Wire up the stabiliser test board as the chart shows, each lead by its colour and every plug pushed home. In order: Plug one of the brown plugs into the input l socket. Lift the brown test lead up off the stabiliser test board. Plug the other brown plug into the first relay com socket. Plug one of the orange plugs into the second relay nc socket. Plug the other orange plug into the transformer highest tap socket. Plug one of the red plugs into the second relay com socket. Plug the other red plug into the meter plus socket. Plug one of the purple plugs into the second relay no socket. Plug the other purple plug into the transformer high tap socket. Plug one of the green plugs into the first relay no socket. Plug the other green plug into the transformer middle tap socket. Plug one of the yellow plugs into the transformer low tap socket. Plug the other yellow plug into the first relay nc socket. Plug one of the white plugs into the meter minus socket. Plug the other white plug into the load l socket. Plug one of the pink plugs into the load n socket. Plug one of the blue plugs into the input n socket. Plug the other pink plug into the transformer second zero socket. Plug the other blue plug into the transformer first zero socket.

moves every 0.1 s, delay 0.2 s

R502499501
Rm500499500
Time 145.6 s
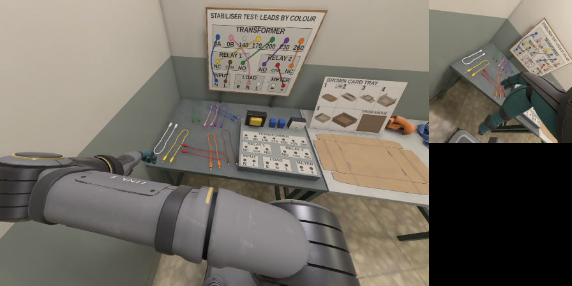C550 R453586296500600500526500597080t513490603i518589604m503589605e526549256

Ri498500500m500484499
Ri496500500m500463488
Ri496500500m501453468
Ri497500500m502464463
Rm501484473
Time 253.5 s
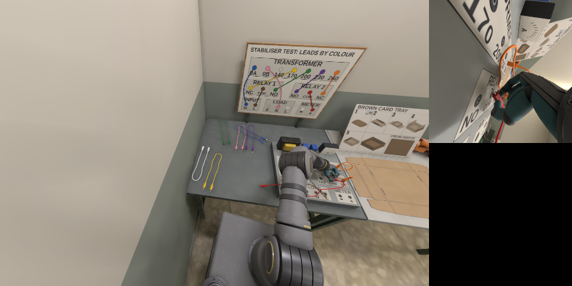C550 R661677337545558432583500556002t513528591i516547592m506538553e568601314

R499503501
hold
hold
R498504502
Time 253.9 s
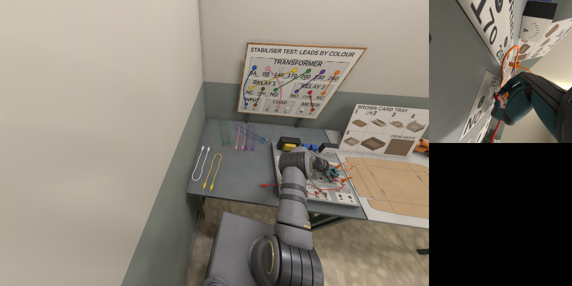C550 R661677337545558432583500556002t513528591i516547592m506538553e568602314

R497506503
R497506501
R499503498
R500503497
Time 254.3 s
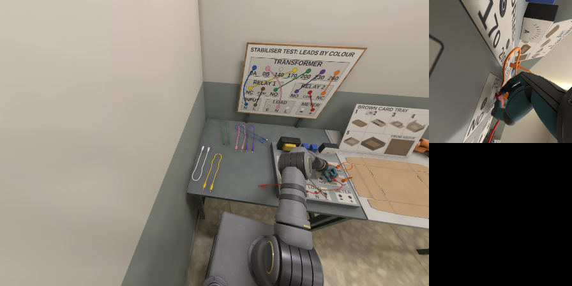C550 R661678337545558432583500556001t513528591i516547592m506538553e568603314

R502502497
R503502498t506520488
R504502500
R503502502
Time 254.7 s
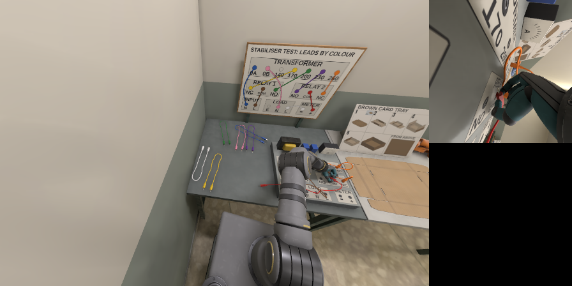C550 R661678336546558433583500556001t513529590i516547592m506538553e568603314

R501502503
R499502503
R498502502
R498502501
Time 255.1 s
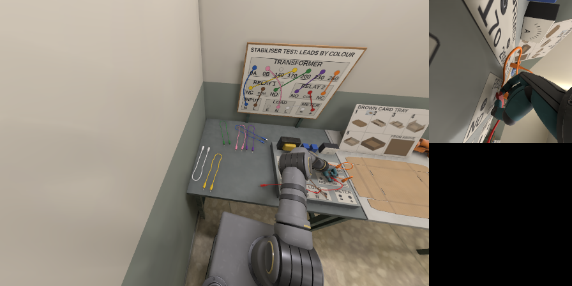C550 R661678337546558432583500556001t514528590i516547592m506538553e568603314

R499503499
R500503499
hold
hold
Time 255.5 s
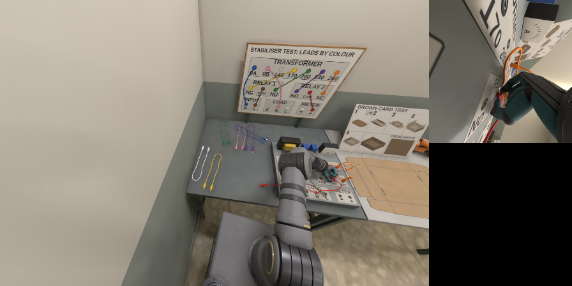C550 R661678337545558432583500556001t515528590i516547592m506538553e568603314

hold
hold
R500501500500500501500
R501500500506500504500t504517491i503484488
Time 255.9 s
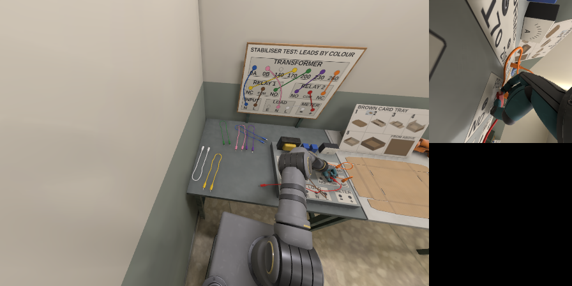C550 R661679337546558432583500556001t515528590i516547592m506538553e568603314

R502498500512500508500t504514494i503486491
R502499499516500511500t503511495i502488492
R502499499517500512500t503510496i502490493
R501499499518500512500t500506498i501494496
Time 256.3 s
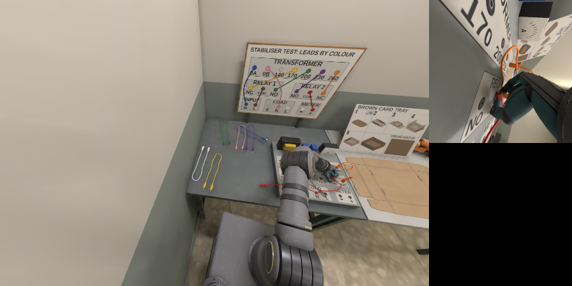C550 R661678337542567438583500556001t516528590i515547592m506538553e569600313

R500499499518500512500t499503499i501496498
R500500499518500512500
R501500499518500512500i501496498m500500501
R501500499518500512500t499505498
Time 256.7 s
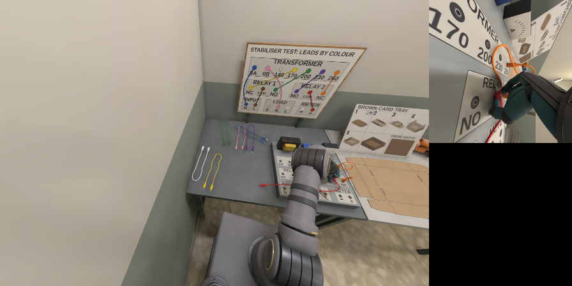C550 R661679337530584455583500556003t517527591i516547592m506538553e573591309

R501499499518500512500
R500499499517500512500t500506497i500495497
R501499499517500512500i501494497
R501500499518500512500t501507497m500500499
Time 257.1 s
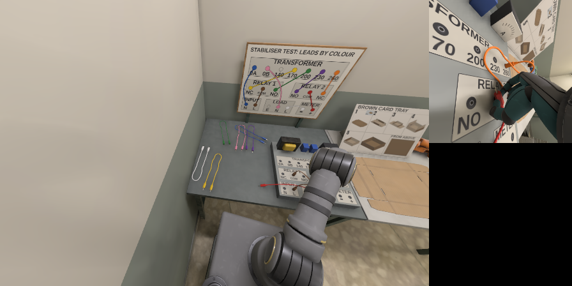C550 R660679338517595475583500556003t515527591i516547592m506538554e580584302

R501500499518500512500
R500501499518500512500t501507497i501493496
R500500500518500512500
R500500500518500512500
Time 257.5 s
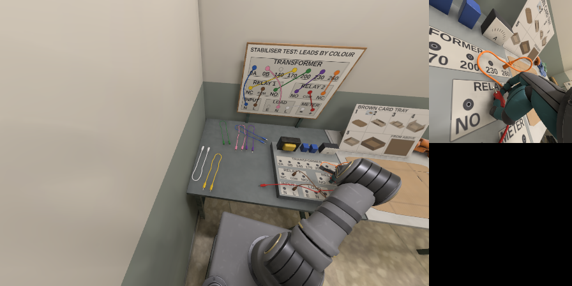C550 R660680338502600496583500556002t516527591i516547592m506538553e591580290

R501500500518500512500
R501500499518500512500
R501500499517500512500
R501499499513500508500
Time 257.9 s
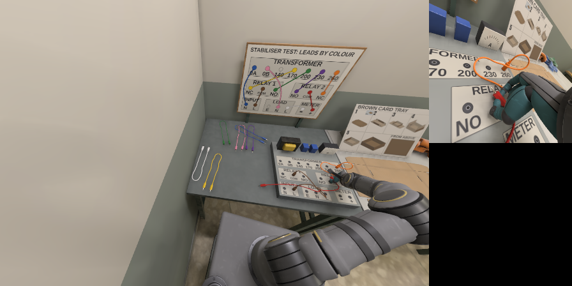C550 R660680339487598518583500556002t516528590i516547591m506538553e603583273

hold
hold
Rt500504499i501495498
Rt499503499i500497498m500500501
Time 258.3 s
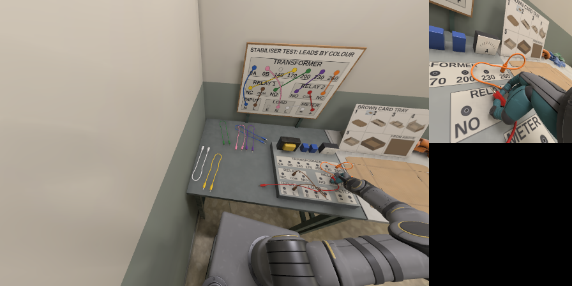C550 R660679339479593531583500556002t516528590i516547591m506538553e610591258

Rm500500502
Rm500499502
R499500501i501496498m500499502
R499501501
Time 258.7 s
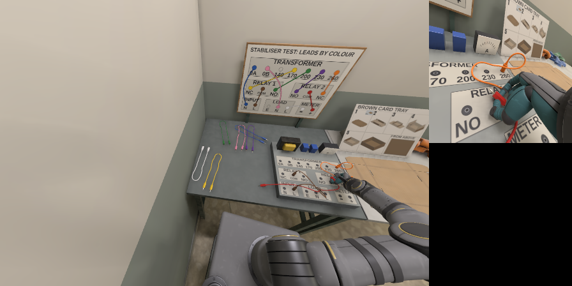C550 R660679339479593531583500556003t515527591i515547592m506538554e610591258

hold
hold
hold
hold
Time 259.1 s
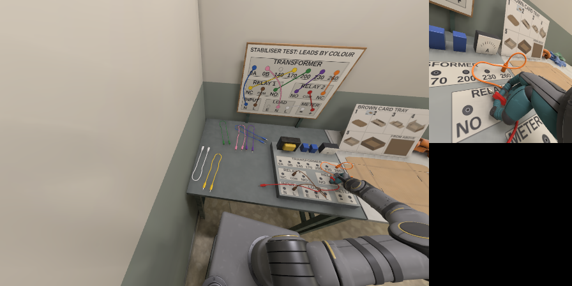C550 R659680339479593531583500556002t515527591i516547592m506537555e610591258

hold
hold
hold
hold
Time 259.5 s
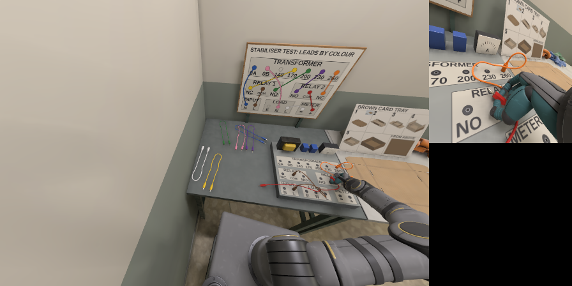C550 R659680339479593531583500556002t515527591i516547592m506537556e610591258

hold
Rt500502499i500498499
Rt501500500i500499500
Rt500499500i500501500
Rt500498500i500502500
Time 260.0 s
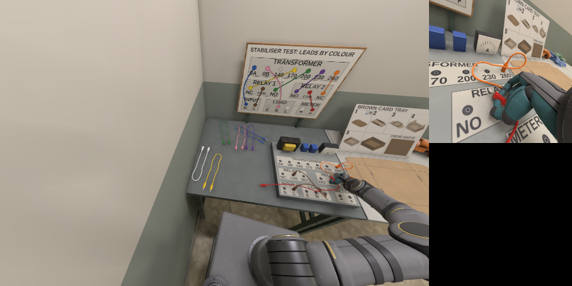C550 R659680339479593531583500556002t515527591i516547592m506537556e610591258

Rt500498500i500503500
Rt500497500i500503499
Rt500496500i500503500
Ri500502500
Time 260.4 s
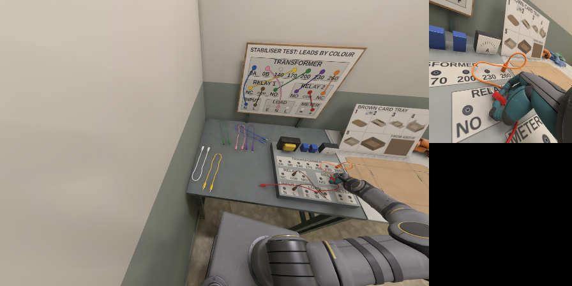C550 R659680339479593531583500556006t515525591i515550592m506537556e610591258

Rt499499500i499502500m500500501
Rt499502500i499502500m500500503
Rm500500505
R500500499m500500505
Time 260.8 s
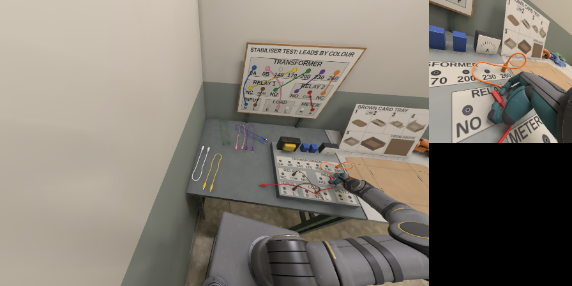C550 R659680339479593531583500556010t515521591i515553592m506537556e610591258

R501500498i500501500
R501500498
hold
R500500499m500500501
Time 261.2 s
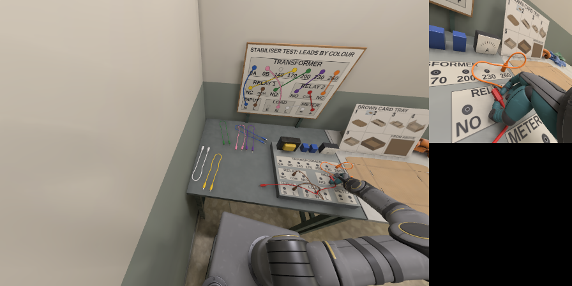C550 R659680339479593531583500556009t515523591i515554592m506537561e610591257

hold
R500500500
hold
hold
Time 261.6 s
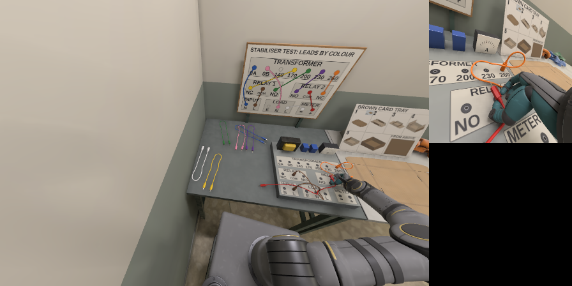C550 R660680338479593531583500556009t515524591i515555592m506537562e610591257

R499500502501507501500
R499500503501515501500
R499499504502520501500
R499498503503521501500
R500498502503522500500
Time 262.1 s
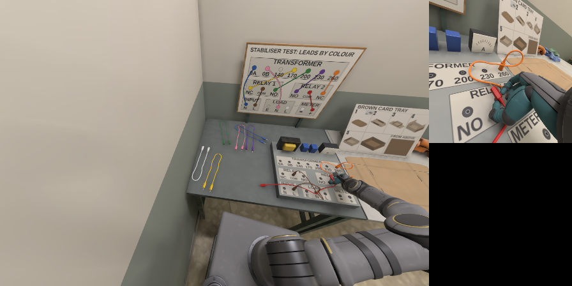C550 R659680339481592534589500546009t515524591i515555592m506537562e608588261

R500498502503522500500
R501499503502522500500
R501500503502521501500
R500500503502518500500
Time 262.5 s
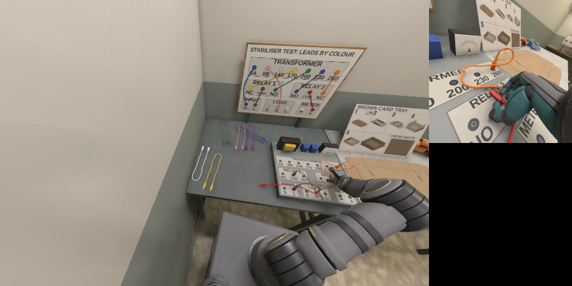C550 R660680340491590542598500521009t515524591i515555592m506537562e600580277

R500500503502514500500
R500500502501509500500
R500501501
hold
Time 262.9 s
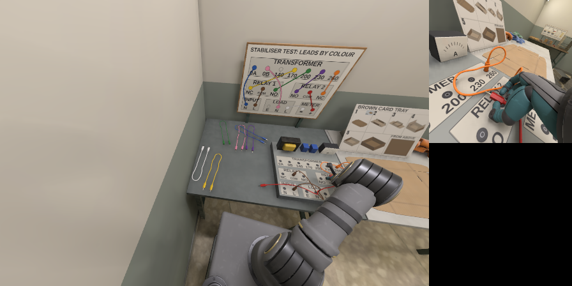C550 R660680341500589546600500500009t515524591i515555592m506537562e591579290

hold
hold
Rt500503500i500497500
Rt500505500i500495500
Ri501495500
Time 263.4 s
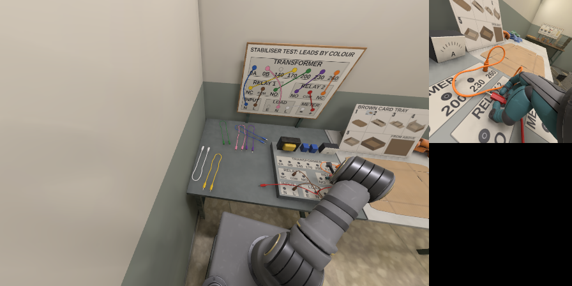C550 R660680341501589546600500498009t515524591i515555592m506537562e590580292

Ri501495500
Rt500497499i500499499
Rt500502497i500495497m500500499
Rt501508495i502492495m500500497
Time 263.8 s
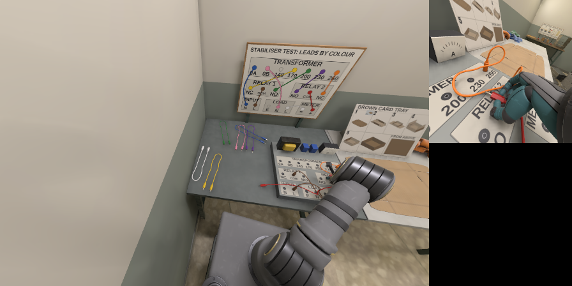C550 R660680341501589546600500498003t515527591i515550592m506537562e590580292

Rt501511494i502490494
Rt501510496m500500497
Rt501511495i501490495m500500497
Rt501508497i501493497
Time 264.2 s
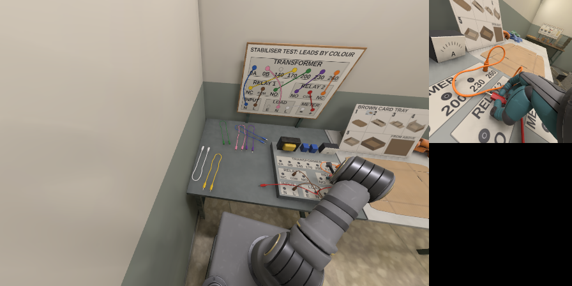C550 R660680341501589546600501498002t515528589i515548590m506537560e590580292

Rt501504498i501496499m500500497
hold
Rm500500497
Rt500505498
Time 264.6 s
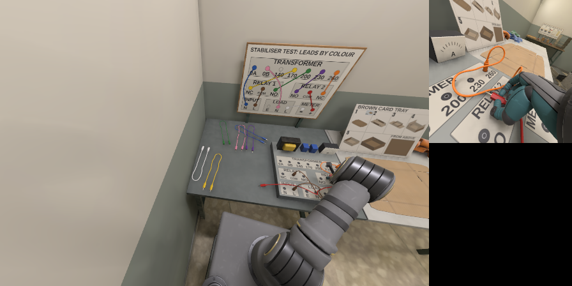C550 R660680341501589546600501498002t515528590i515548591m506537556e590580292

hold
R500498500i500495498m500501499
R500486500m500501499
R501473500498499500500t501507497i501493497
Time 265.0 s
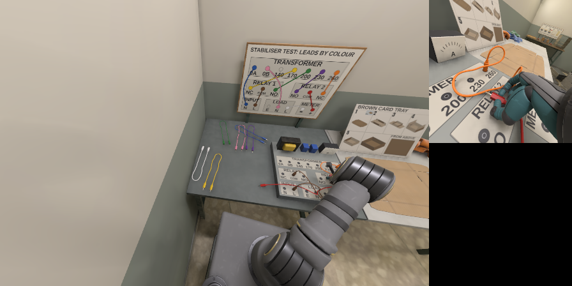C550 R660680341501589546600501498002t515528590i516548591m506537554e590580292

R502462501490496500500
R501458501481492500500t501506498i501495498
R501459502473489499500i501494497
R501462502470487498500t501507497i502493496
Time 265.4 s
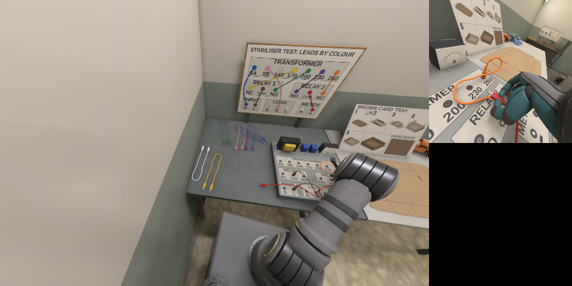C550 R660670341499592539600500501002t515528590i515548592m506538553e587575291

R501466503469487496500t501509496i502492495
R501469502468487495500t501510496i502491495
R500471502468487493500t501511495i501489494e487506512
R500473501469486492500t501512494i501488493e489506511
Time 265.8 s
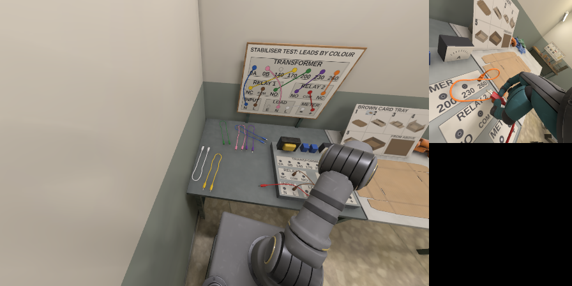C550 R661657340499600504599500517002t515528590i517548592m506538553e577572296

R501477498470486491500
R502484495470487490500
R501500494470487489500t501508496i501492495
R501517494471487487500t501507497i501493496
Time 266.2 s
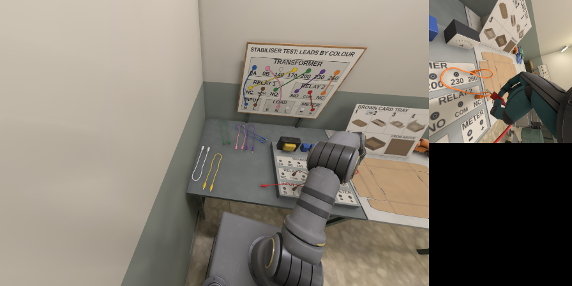C550 R661648339512594467594500534001t515529590i515548592m506538553e573574300

R500531496472487486500t501508496i502492495
R499538498473487485500t501507497i502493496
R499542498479489488500t500506497i501494497m500500499
R499543498486493491500t501507497i501493496
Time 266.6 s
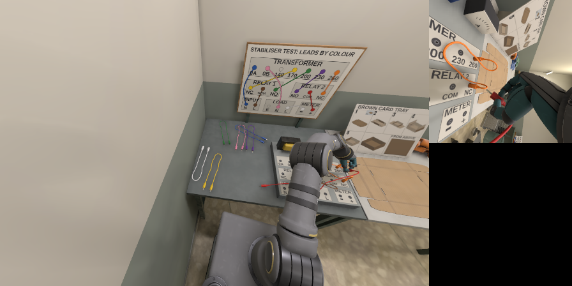C550 R662653336533572440588500548002t515528591i516548592m506538553e567582308

R500538498t500505498i500495497
R500530499
R501518499500499500500t501505497
hold
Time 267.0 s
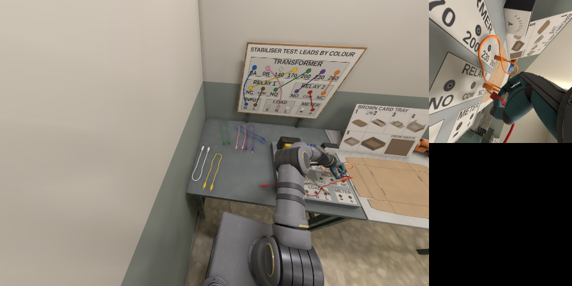C550 R662667335545558432583500555002t515528591i516548592m506538552e563598314

hold
hold
hold
hold
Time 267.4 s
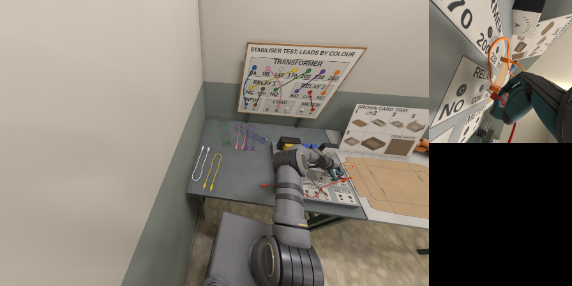C550 R662671335546558432583500556002t516528590i515548592m506538552e563601315

R500499500
hold
hold
hold
R499502499
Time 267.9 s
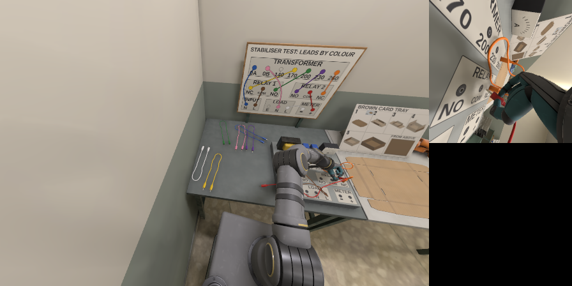C550 R662671335546558432583500556002t516528590i515548592m506538552e563601315

R498505499
R498506499
R499505499
R500504499
R501503499
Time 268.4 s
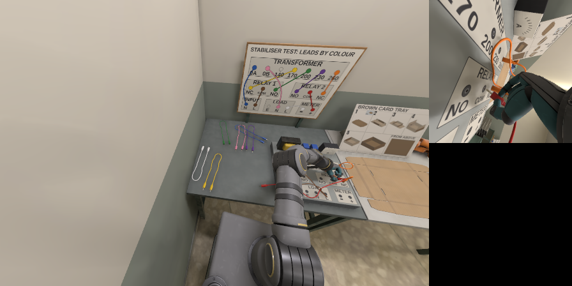C550 R662672335546558432583500556002t516528590i515548592m506538552e563601315

R501503500
R500502501
R498502503
R498500505
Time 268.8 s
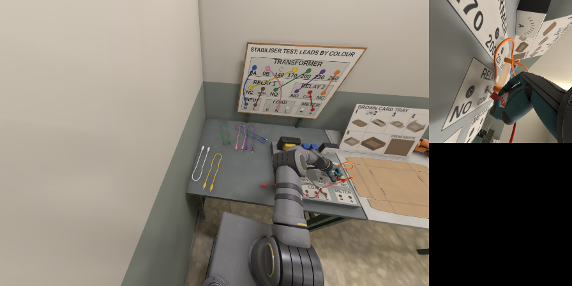C550 R662673335546558432583500556002t516528590i515548592m506538552e563602315

R497500507t500506498i501494496
R497500508t500507497i501492495
Rt501508497i502491495
R499500503t501510495i502490494
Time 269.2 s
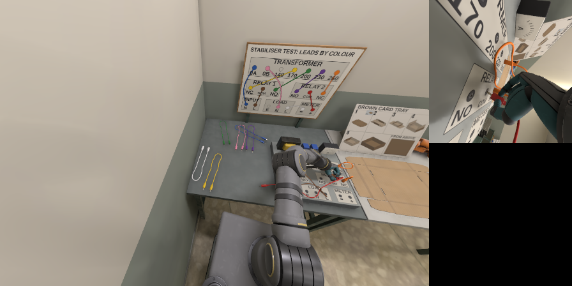C550 R661674337545558432583500556002t515528590i515548592m506538552e563603316

Rt502509496i502491495
Rt502510495i502490494
Rt502512494i502489493
Rt503515492i503486491m500500501
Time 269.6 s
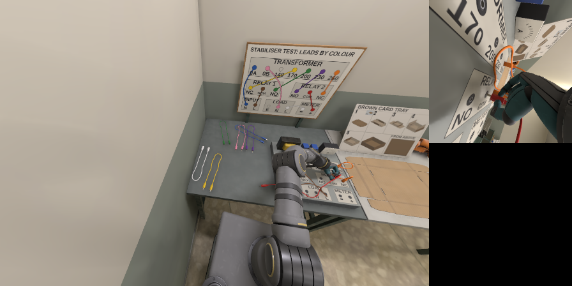C550 R661674338546558432583500556002t514528591i515548592m506538552e563603316

R499501501t504520488i504482486
R498502500t503521487i502481485
R499503501t504518489i503483488
R499505501t504514493i503487492m500501499
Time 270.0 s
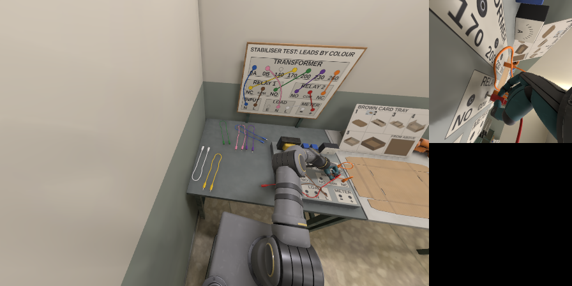C550 R660674338546558432583500556002t514528591i516548592m506538553e563603315

R499507501
R499508500t504516491i503486491m500500499
R500508500t504518490i504484490
R500509501t504520488i504482488
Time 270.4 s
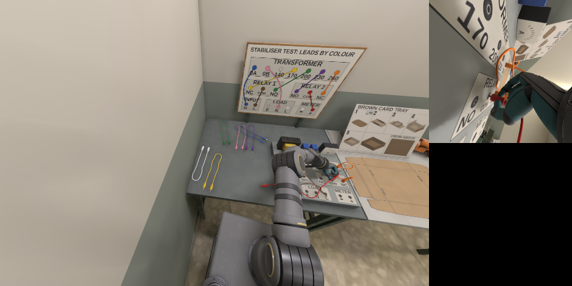C550 R660675338546557432583500556003t514528591i515548592m506539552e563604316

Rt505521486i505481486m500500501
Rt505522485i505480485
R499504500
hold
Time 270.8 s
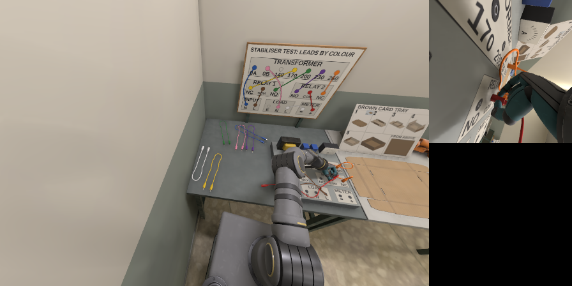C550 R660677338546558432583500556002t513528591i515548592m506538552e564606316

hold
R500501500t505517490i504484490
R501498500t501506497i501494497
R501497500t500499500i500501500
Rt500499500
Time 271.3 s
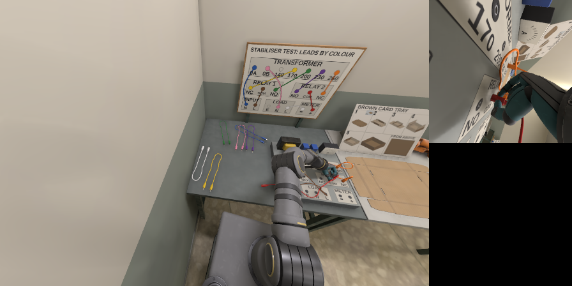C550 R660677338546558432583500556002t513528591i515548592m506538553e564606316

R500497501t500498500i500503500
R499497502t500497500i500503500
R496492506t500494500i499507500m500500501
R493484511t500495499i499507500m500499504
